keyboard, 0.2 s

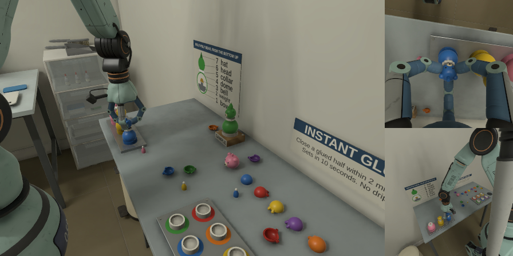R -222 372 721, 0 100 -1, -8 0 100, 22, tips 0 -20 131, 16 9 131, -17 9 131. Base. Camera 1239, -2 47 88, 100 4 0

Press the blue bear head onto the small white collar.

> f3 x15
